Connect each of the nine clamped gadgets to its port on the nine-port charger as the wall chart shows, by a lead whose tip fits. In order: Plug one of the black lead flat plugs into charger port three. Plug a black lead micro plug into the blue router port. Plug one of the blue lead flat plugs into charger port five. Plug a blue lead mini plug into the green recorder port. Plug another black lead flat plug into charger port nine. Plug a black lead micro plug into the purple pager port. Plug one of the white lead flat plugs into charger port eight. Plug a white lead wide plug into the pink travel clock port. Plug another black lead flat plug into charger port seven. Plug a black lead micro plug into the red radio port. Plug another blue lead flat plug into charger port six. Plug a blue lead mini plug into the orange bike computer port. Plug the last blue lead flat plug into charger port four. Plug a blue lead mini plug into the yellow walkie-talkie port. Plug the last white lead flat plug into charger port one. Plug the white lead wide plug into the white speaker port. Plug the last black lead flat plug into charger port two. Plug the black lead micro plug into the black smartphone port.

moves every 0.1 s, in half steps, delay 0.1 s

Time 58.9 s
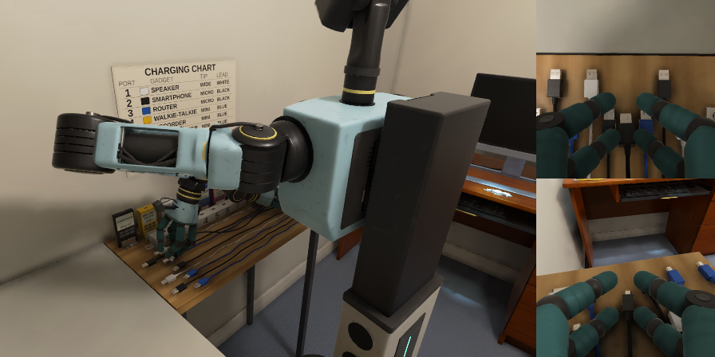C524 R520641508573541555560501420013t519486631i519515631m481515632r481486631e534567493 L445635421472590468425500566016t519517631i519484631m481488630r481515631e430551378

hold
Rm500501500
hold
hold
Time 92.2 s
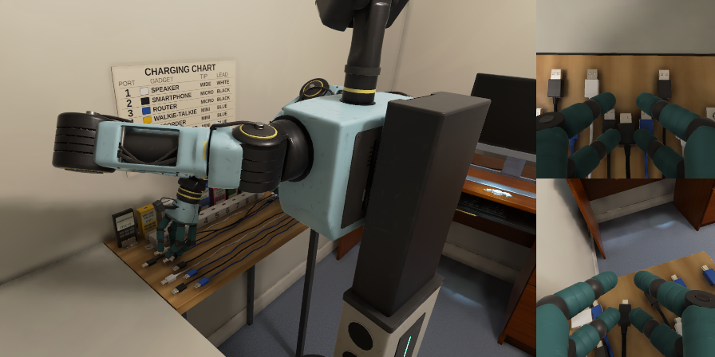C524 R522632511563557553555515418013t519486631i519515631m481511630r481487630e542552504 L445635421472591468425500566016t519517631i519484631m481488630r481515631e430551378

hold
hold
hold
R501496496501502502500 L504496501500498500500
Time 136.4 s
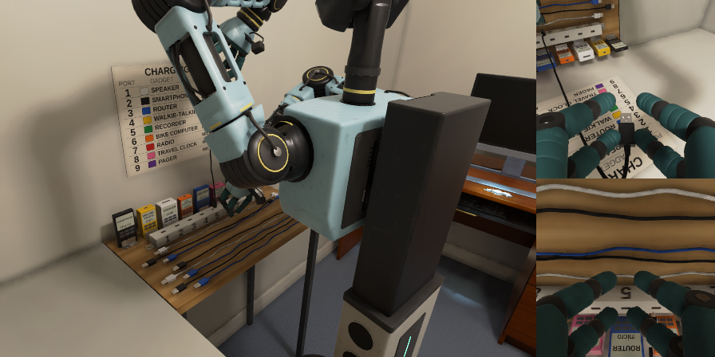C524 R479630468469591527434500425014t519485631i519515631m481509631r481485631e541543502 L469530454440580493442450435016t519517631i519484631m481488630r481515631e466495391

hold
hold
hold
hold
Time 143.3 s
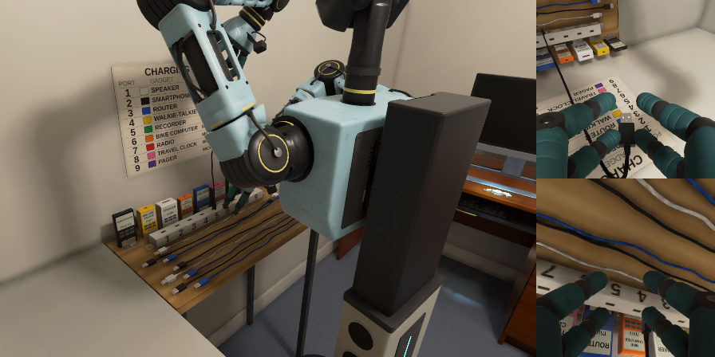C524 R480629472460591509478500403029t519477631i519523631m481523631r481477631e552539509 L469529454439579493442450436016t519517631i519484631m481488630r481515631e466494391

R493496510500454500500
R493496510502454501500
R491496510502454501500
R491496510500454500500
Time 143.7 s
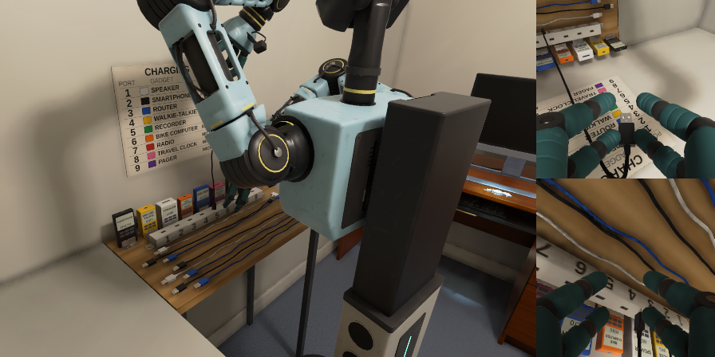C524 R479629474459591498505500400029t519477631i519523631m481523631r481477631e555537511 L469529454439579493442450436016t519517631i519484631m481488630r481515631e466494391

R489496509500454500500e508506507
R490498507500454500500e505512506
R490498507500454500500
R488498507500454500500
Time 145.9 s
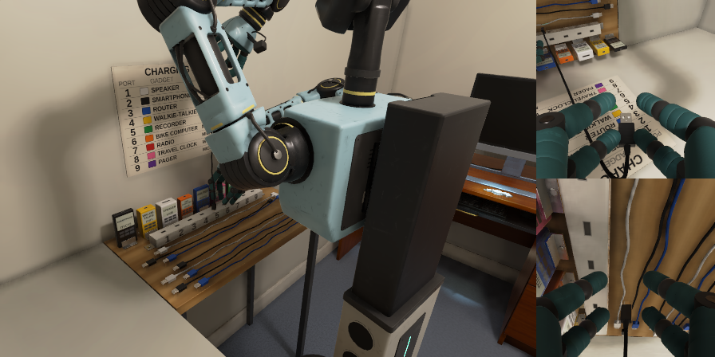C524 R471627478476591467582500442029t519477631i519523631m481523631r481477631e555551513 L469529454439579493442450436016t519517631i519484631m481488630r481515631e467495391

R477498471499486502500
R482500476499488502500
R490500485
hold
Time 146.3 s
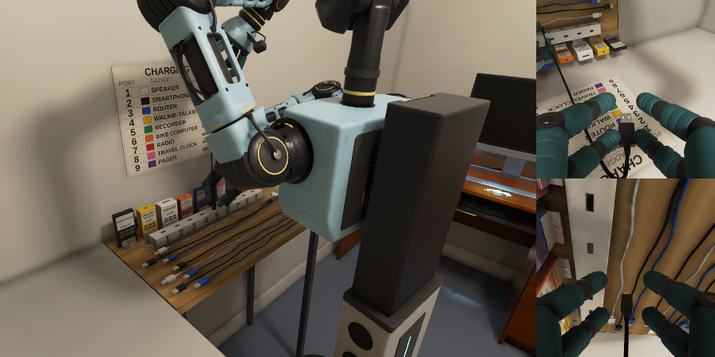C524 R468628474479591465586500449029t519477631i519523631m481523631r481477631e551553511 L469529454439579493442450436016t519517631i519484631m481488630r481515631e467495391

hold
hold
hold
hold
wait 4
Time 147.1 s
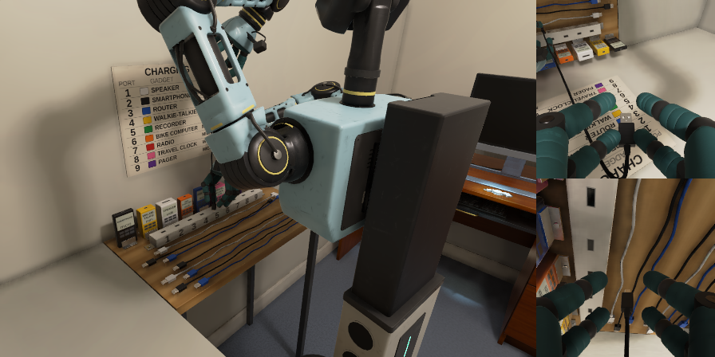C524 R467627473479591465586500449029t519477631i519523631m481523631r481477631e550554510 L469529454439579493442450436016t519517631i519484631m481488630r481515631e467495391

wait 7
Rm500489499r500510500
hold
Rm500489499r500511499
Rm500489498r500512498
Rm500491498r500510498
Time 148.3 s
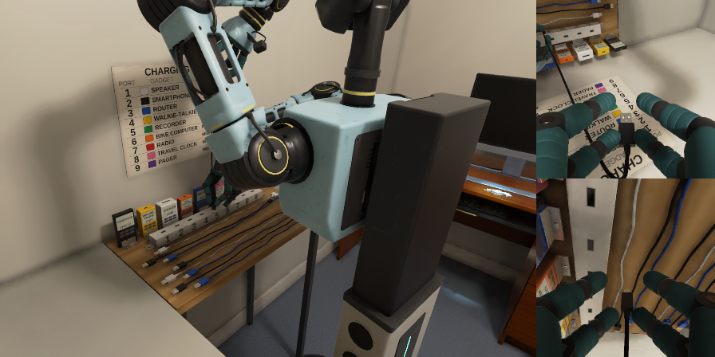C524 R467627473479591465586500449029t519477631i519523631m481512630r481487631e550554510 L469529454439579493442450436016t519517631i519484631m481488630r481515631e467495391

hold
Rm500493498r500508498
Rm500489497r500511496
Rm500488496r500514494
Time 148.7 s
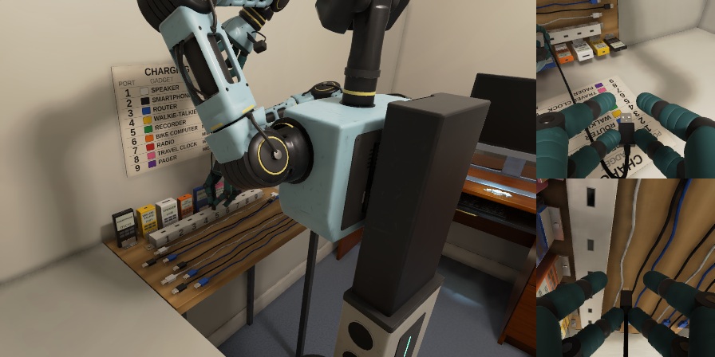C524 R467627473479591465586500449029t519477631i519523631m481509630r481492631e550554510 L469529454439579493442450436016t519517631i519484631m481488630r481515631e467495391

Rm500487495r500516492
Rm500485493
Rm500484492
hold
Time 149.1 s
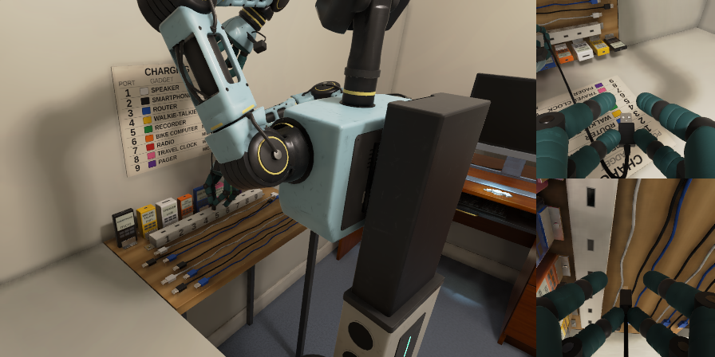C524 R467627473479591465586500449029t519477631i519523631m481508631r481492631e550554510 L469529454439579493442450436016t519517631i519484631m481488630r481515631e467495391

hold
hold
hold
hold
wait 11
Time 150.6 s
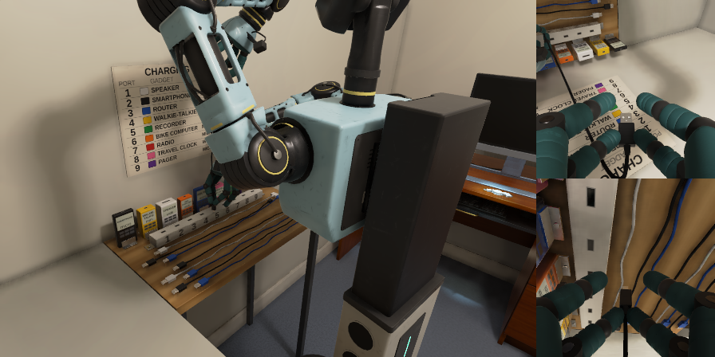C524 R467627473479591465586500449029t519477631i519523631m481507631r481492631e550554510 L469529454439579493442450436016t519517631i519484631m481488630r481515631e467495391

hold
hold
hold
hold
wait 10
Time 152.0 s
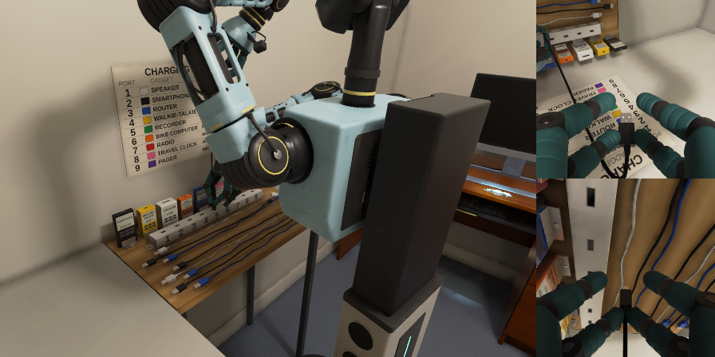C524 R467627473479591465586500449029t519477631i519523631m481507630r481492631e550554510 L469529454439579493442450436016t519517631i519484631m481488630r481515631e467495391

hold
hold
hold
hold
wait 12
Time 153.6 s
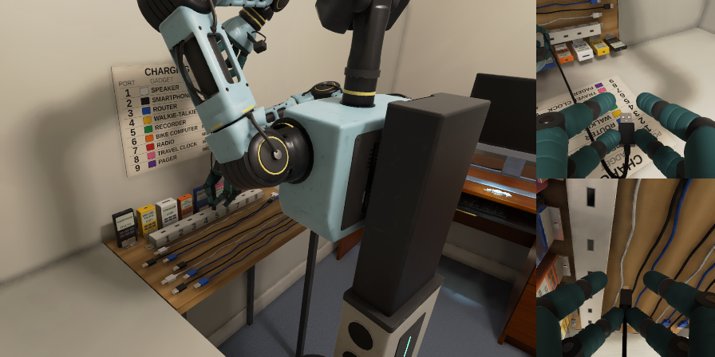C524 R467627473479591465586500449029t519477631i519523631m481507630r481492631e550554510 L469529454439579493442450436016t519517631i519484631m481488630r481515631e467495391

R506488500500516500500 L493508494503500497500
R510478501501530498500e516468509 L487516488508500494500
R512470501501542498500e520454510 L482524484510500493500
R512470501501546498500e517452507 L482524482511500491500
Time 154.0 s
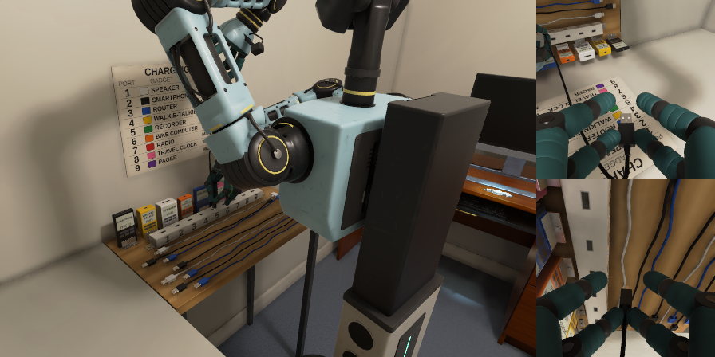C524 R468625474475591467580500440029t519477631i519523631m481507630r481492631e551551511 L468531453441580495441452434016t519517631i519484631m481488630r481515631e465496390

R510470501500546500500e517454505 L482524482509500490500
R510470503500546500500e513452499 L482524484509500490500
R509470505501546498500 L482524484511500491500
R507470506499546498500 L482524484511500491500
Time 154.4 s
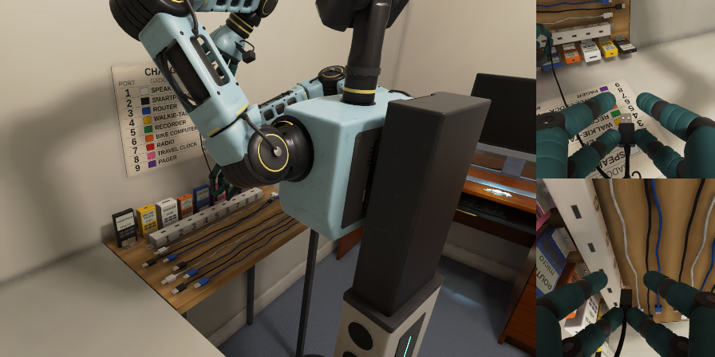C524 R470620474467591476560500420029t519477631i519523631m481507630r481492631e554543512 L464536451445584500439460432016t519517631i519484631m481488630r481515631e459497385

R505470506499546498500 L484524483511500491500
R502472507501544498500 L482526484509498492500
R500474506501544498500e495456482 L482526484509498492500
R495474509501546498500e492456479 L482526484509500492500
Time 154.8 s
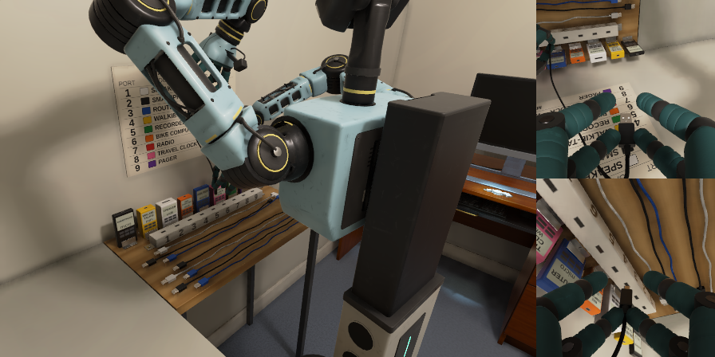C524 R470615476463592485536500407029t519477631i519523631m481507630r481492631e556535510 L461540448450586505437467429016t519517631i519484631m481488630r481515631e454501379

R493478510501546498500e490458476 L484524485509500490500
R490478512500546500500 L482524484509500490500
R490484512500546500500 L482524484509500490500
R488486513501546498500 L482524484510500493500
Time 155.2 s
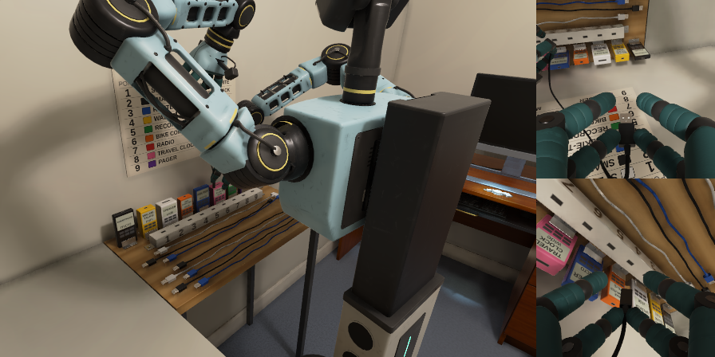C524 R468612478461592496509499400029t519477631i519523631m481507630r481492631e554527506 L457545446455589510436475428016t519517631i519484631m481488630r481515631e449505373

R483490514501546498500 L484524485510500493500
R483492516501546498500 L484524485510500493500
R482494513500544500500e473486469 L484526485509500490500
R481496515500544500500 L484526485509500490500
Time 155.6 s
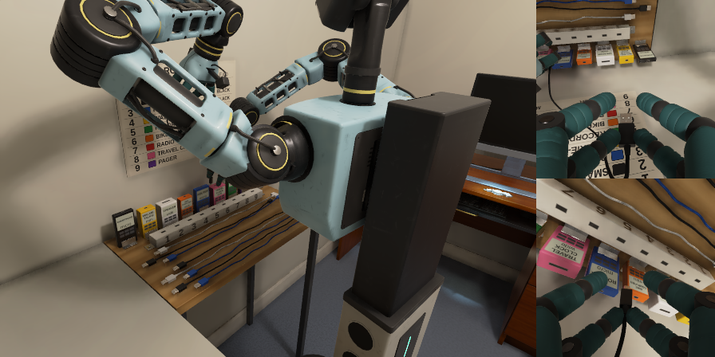C524 R465610481462592507481499402029t519477631i519523631m481507630r481492631e550524502 L454550444459590515434483426016t519517631i519484631m481488630r481515631e445511367

R479498515500546500500 L484524485509500490500
R479500515500546500500 L484524485510500493500
R479504517500544500500 L484524485510500493500e490534464
R476510518502540501500 L484524485510500493500
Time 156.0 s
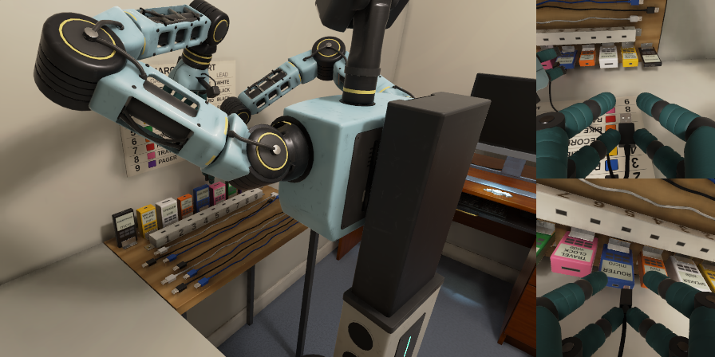C524 R461610484466593516455499411029t519477631i519523631m481507630r481492631e545523497 L450554441464591521434491426016t519517631i519484631m481488630r481515631e442517361

R475520522502528501500 L484524485509498490500
R477528522 L483522487509500492500
R485522516 L488516490
R495512509 L497508495502500499500
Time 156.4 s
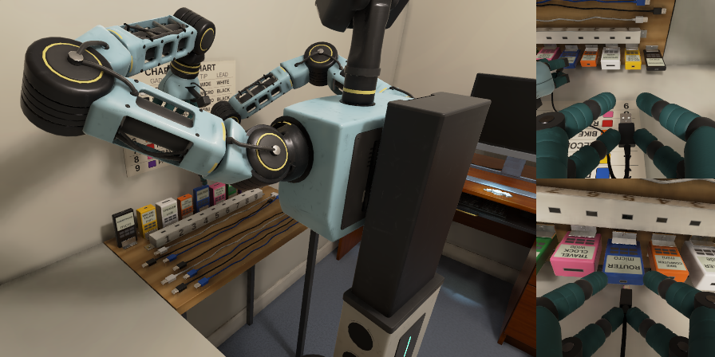C524 R457614488469593522442500419029t519477631i519523631m481507630r481492631e540526494 L447559439469591526434499425016t519517631i519484631m481488630r481515631e440524355

hold
hold
hold
hold
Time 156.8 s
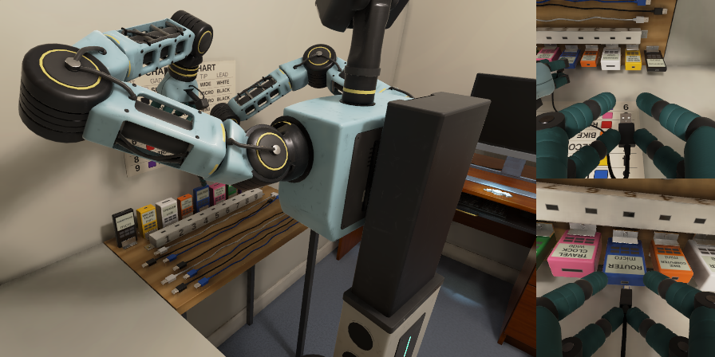C524 R456615489469592522442500419029t519477631i519523631m481507630r481492631e539528494 L447559438469591527434499425016t519517631i519484631m481488630r481515631e440526353

R503504497505504497500
R504508495509508496500
R501510496511506497500e483512487
R500508500e490516497
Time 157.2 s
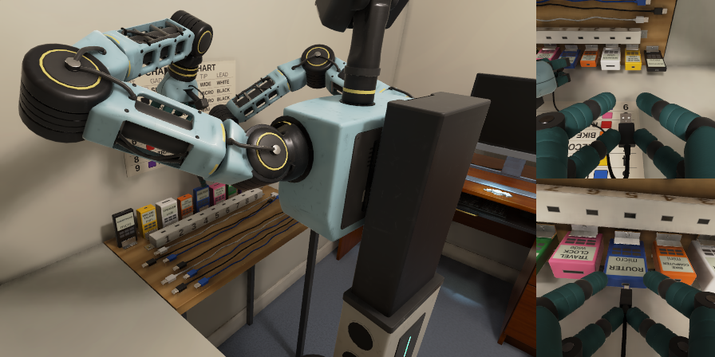C524 R456616488471592526440503420029t519477631i519523631m481507630r481492631e538528492 L446559438469591526434499425016t519517631i519484631m481488630r481515631e440526353

R499506502
hold
hold
hold
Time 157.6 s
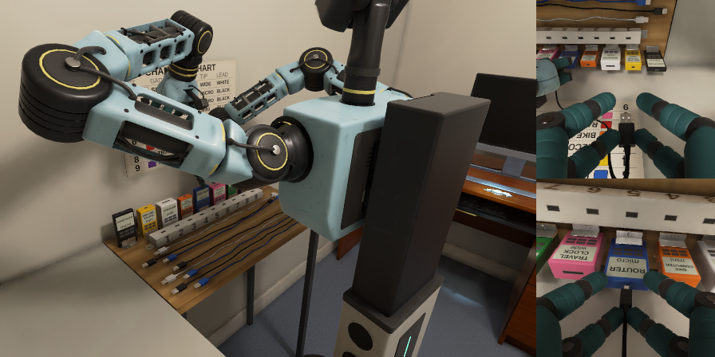C524 R456617489471592528439505421029t519477631i519523631m481507630r481492631e537530492 L447559439469591526434499425016t519517631i519484631m481488630r481515631e440526353

hold
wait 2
R501500502
R499502504
R498504506
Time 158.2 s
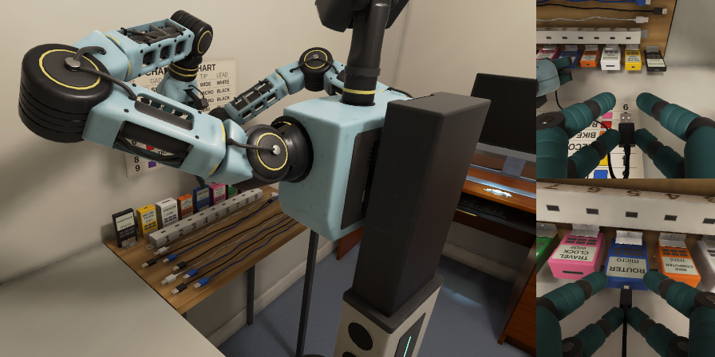C524 R456617489471592528440505421029t519477631i519523631m481507630r481492631e537530492 L446559438469591526434499425016t519517631i519484631m481488630r481515631e440526353

R499504504e498518508
R499506502e501522513
R502506501e502520513
hold
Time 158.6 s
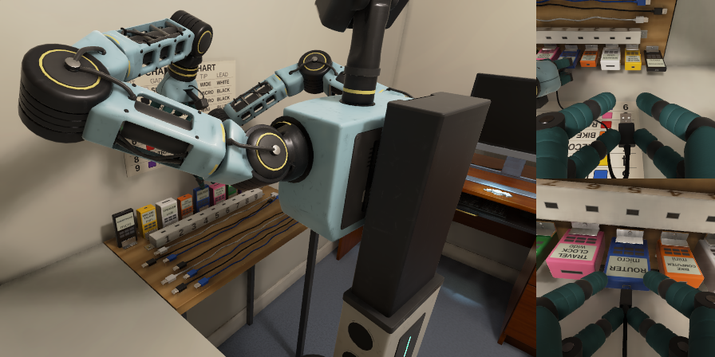C524 R455618489471592528440505420029t519477631i519523631m481507630r481492631e537532493 L446559438469591526434499425016t519517631i519484631m481488630r481515631e440526353

R504502499
hold
hold
hold
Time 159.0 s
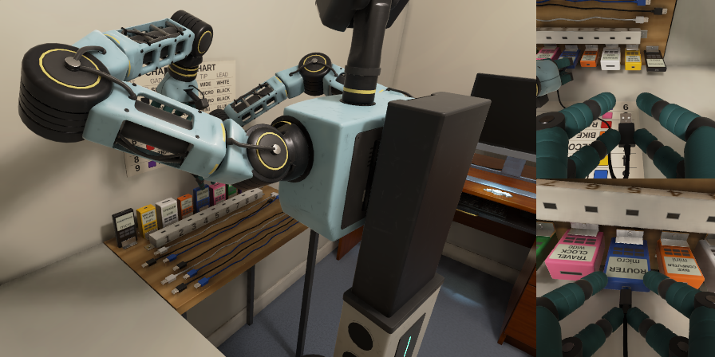C524 R455618489471592528439505421029t519477631i519523631m481507630r481492631e537533494 L447559438469591527434499425016t519517631i519484631m481488630r481515631e440526353

hold
hold
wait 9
R502504499
R504506499
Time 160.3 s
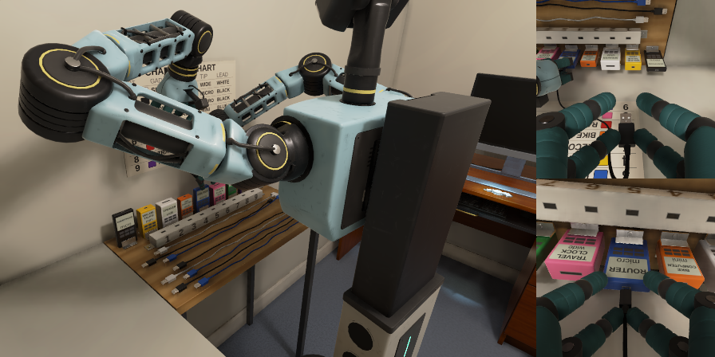C524 R455618489471592528439505421029t519477631i519523631m481507630r481492631e537533494 L447559438469591526434499425016t519517631i519484631m481488630r481515631e440526353

R505508497
R504510499
R504510499498500499500m500496498r500505497
Rm500494497r500508496
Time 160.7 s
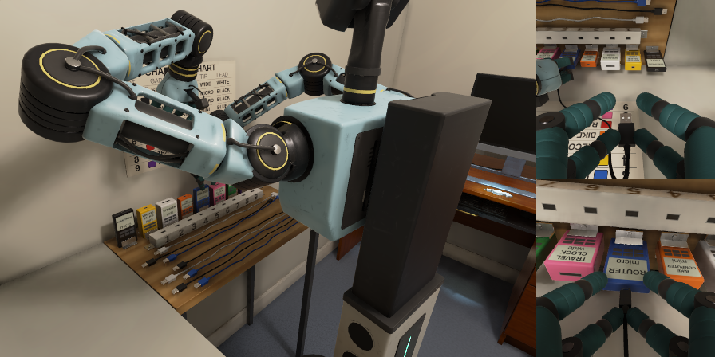C524 R455618489471591528439505421029t519477631i519523631m481507630r481492630e537534494 L447559438469591527434499425016t519517631i519484631m481488630r481515631e440526353

Rm500492495r500511494
Rm500489494r500514493
Rm500487494r500515493
Rr500514494
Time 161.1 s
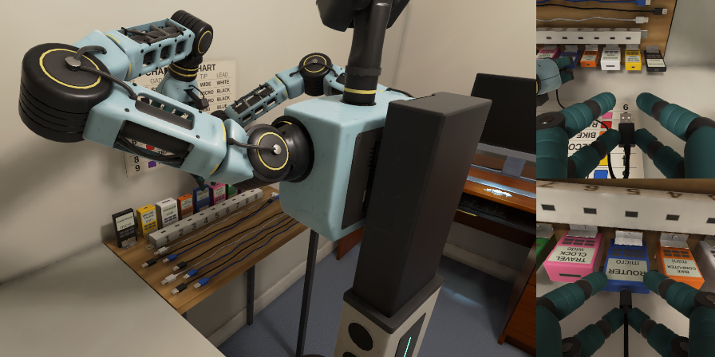C524 R455619489471591528439505421029t519477631i519523631m481508629r481493629e537534494 L447559438469591527434499425016t519517631i519484631m481488630r481515631e440526353

hold
R504508501
R504510501
R506512502
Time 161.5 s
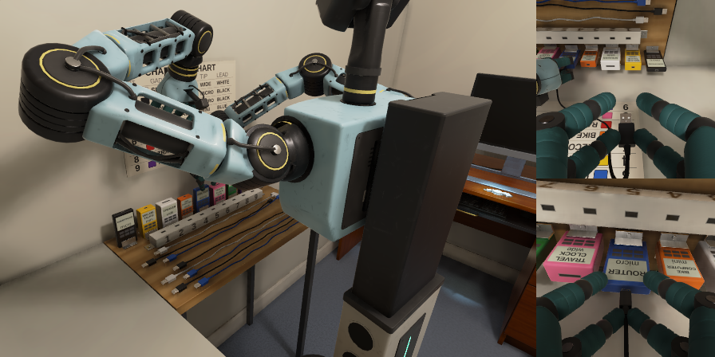C524 R455619489471591528439505421029t519477631i519523631m481507629r481494629e537534494 L447559438469591527434499425016t519517631i519484631m481488630r481515631e440526353

R506514502
hold
hold
Rm500495500r500503500
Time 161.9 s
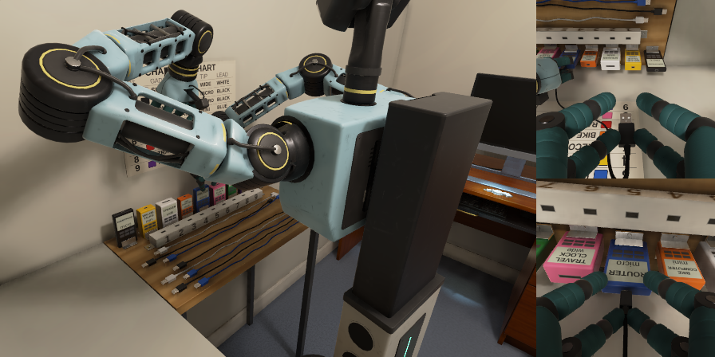C524 R455619489470591528439505421029t519477631i519523631m481507629r481494629e537534494 L447559438469591527434499425016t519517631i519484631m481488630r481515631e440526353

Rm500493499r500505499
Rm500492499r500507499
Rm500491498r500510497
Rm500489497r500512495
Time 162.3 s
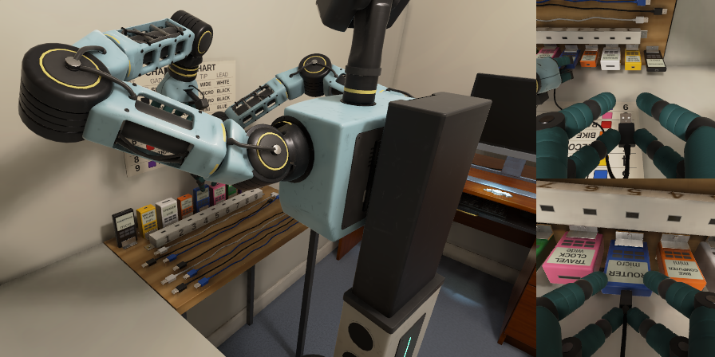C524 R455620489470591528439504421029t519477631i519523631m481507630r481492630e537534494 L447559438469591526434499425016t519517631i519484631m481488630r481515631e440526353

Rm500488496r500514494
hold
hold
hold
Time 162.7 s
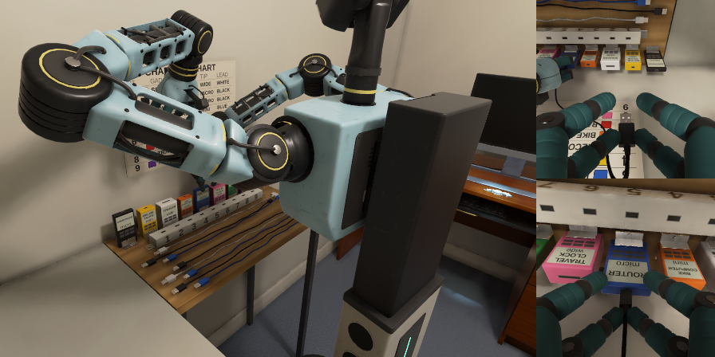C524 R455620489470591528440504420029t519477631i519523631m481507631r481492631e537534494 L447559438469591527434499425016t519517631i519484631m481488630r481515631e440526353

hold
R504504499
R502498499
hold
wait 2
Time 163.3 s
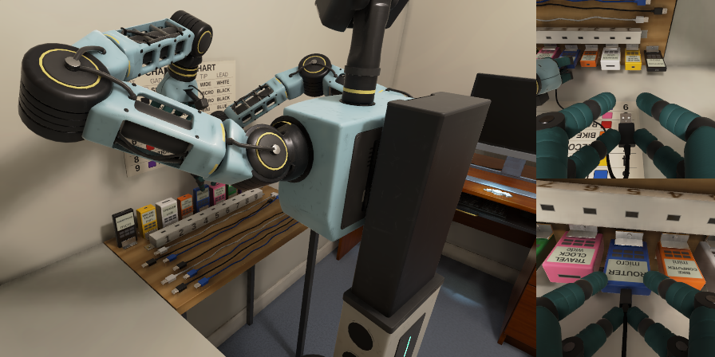C524 R455619489471592527439505421029t519477631i519523631m481507631r481492631e537534494 L446559439469591526434499425016t519517631i519484631m481488630r481515631e440526353

R504500499m500509500r500491500
Rm500507499r500493499
Rm500507499r500493499
Rm500508499r500492499
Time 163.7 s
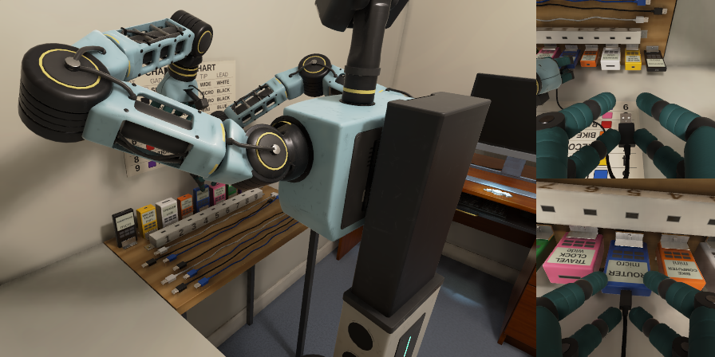C524 R455619489471592527439505421029t519477631i519523631m481512631r481487631e537534494 L447559438469591526434499425016t519517631i519484631m481488630r481515631e440526353

Rm500506500r500494500
Rr500496501
Rr500499501
hold
hold
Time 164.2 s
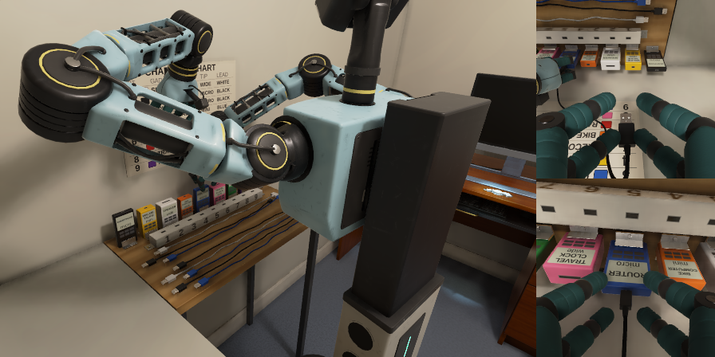C524 R455619489471592527439505421029t519477631i519523631m481518631r481481631e537534494 L446559438469591526434499425016t519517631i519484631m481488630r481515631e440526353

R507468496 L513536512
R515434492 L524576524498500499500
R530408484500498500500e534442506 L533604530e487498538
R546404484500496500500e547434511 L534610533498500499500e488494549
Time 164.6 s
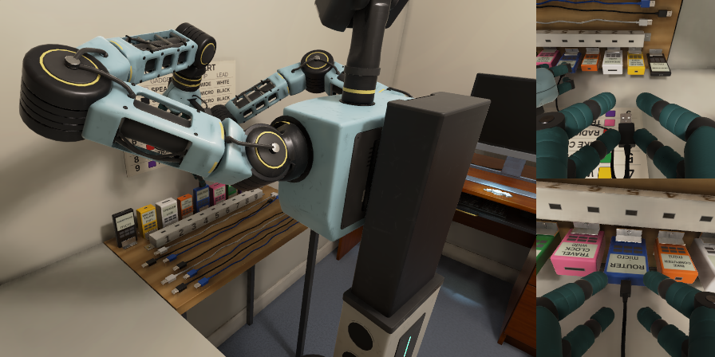C524 R456613488471592527439505421029t519477631i519523631m481518631r481482631e538532495 L448567441469592526434499425016t519517631i519484631m481488630r481515631e439526355

R574432494500488500500e568440530 L534612533498500499500
R601468512498480501500e589456551 L534612533498500499500
R618500530498474501500e605472562 L532614534498500499500
R624514538496472501500e613484562 L529614536498500499500
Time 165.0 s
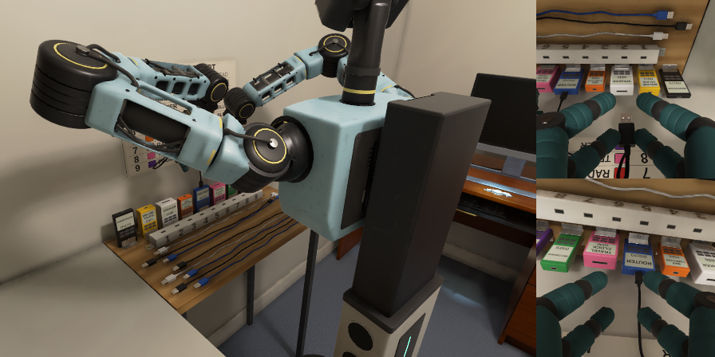C524 R469603488468591525446504416029t519477631i519523631m481518631r481482631e549521499 L453587447469592524434498425017t519517631i519484631m481488630r481515631e437525365

R623520542496470499500 L525614534498500499500
R621524541496470499500 L522614533498500499500
R621526541498470499500e635538558 L510612536498500499500
R619528541498472499500e649574560 L497610539498500499500
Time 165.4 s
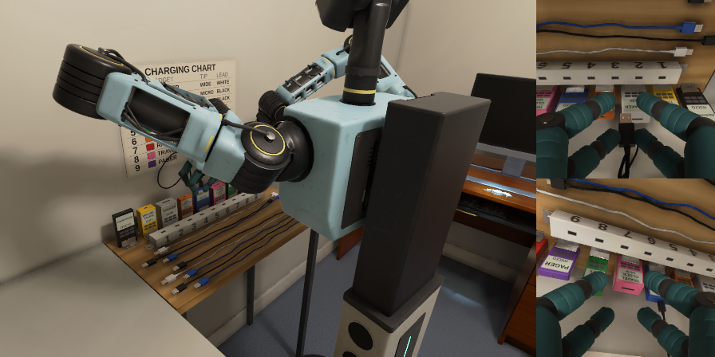C524 R490606495463591517462502407029t519477631i519523631m481518631r481482631e570519510 L457607453469593522435496424017t519517631i519484631m481488630r481515631e435526380

R619530541498472499500e663598549 L485606537498500499500e489566561
R619530543498472501500e669612526 L478598533
R618532545498472501500e671610499 L479582523500500500500e490568528
R612530543498472499500e655592476 L485562515500500500500e493558519
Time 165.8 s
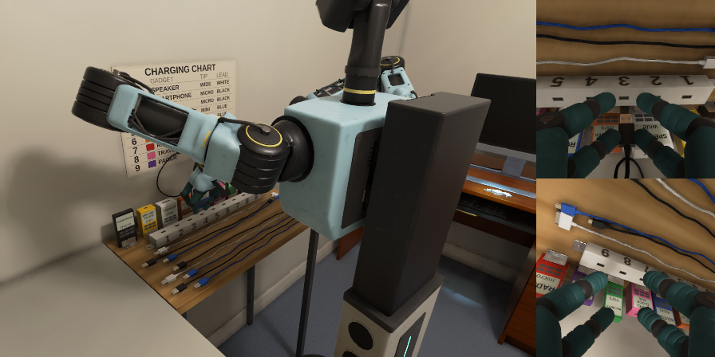C524 R510611502460591509479500402029t519477631i519523631m481518631r481482631e598534518 L455625460469593520435495424017t519517631i519484631m481488630r481515631e434536392

R579522529 L492538506e494542507
R542512512501490498500
hold
hold
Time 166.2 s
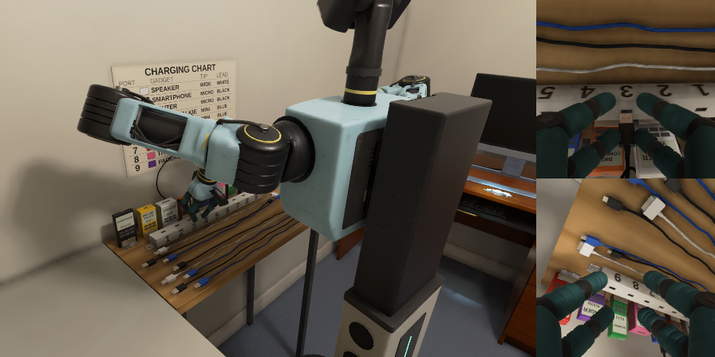C524 R523614507459591504489500401029t519477631i519523631m481518631r481482631e619546514 L453631461470593520435495424017t519517631i519484631m481488630r481515631e433543394

hold
hold
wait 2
R501498496
hold
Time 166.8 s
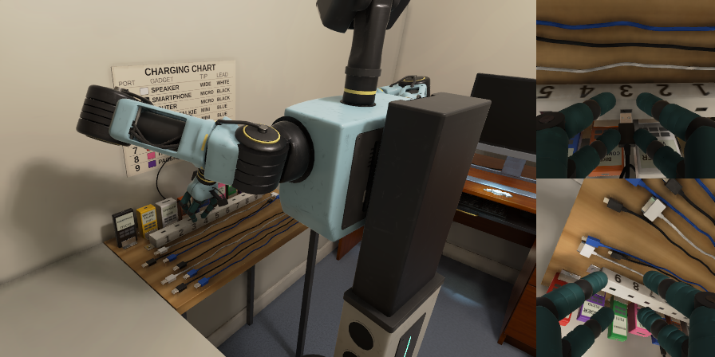C524 R523614507459591504489500401029t519477631i519523631m481518631r481482631e619546514 L453632461470593520435495424017t519517631i519484631m481488630r481515631e433544394

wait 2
L499508498503500503500
L496514499507500504500
L496516501507502504500
L493512502
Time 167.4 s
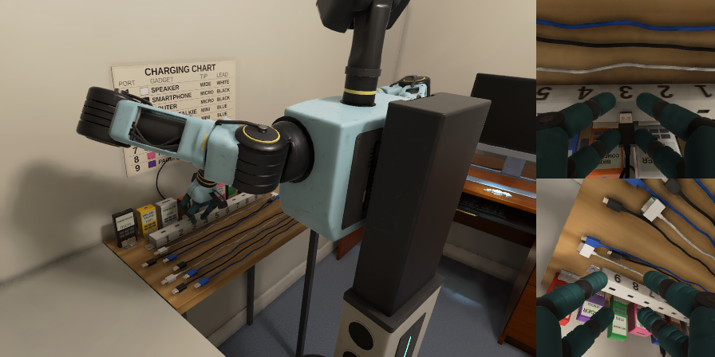C524 R523614507459591504489500401029t519477631i519523631m481518631r481482631e619546514 L453633461468592522435496424017t519517631i519484631m481488630r481515631e433544394

L493508502
L495506503
L498506501
L501508498
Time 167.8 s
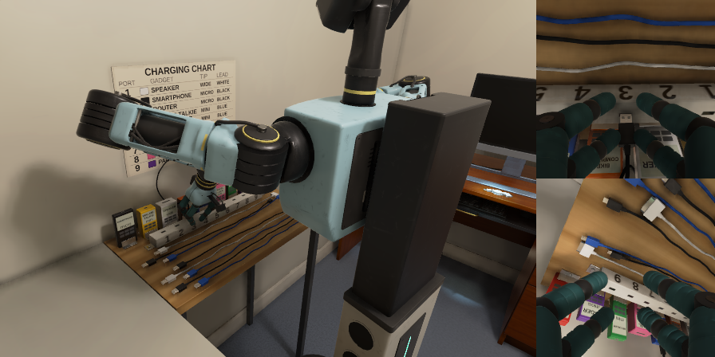C524 R523614507459591504489500401029t519477631i519523631m481518631r481482631e619546514 L451635462468592523435496424017t519517631i519484631m481488630r481515631e432545394

L501512498
L501514498
hold
L501504498
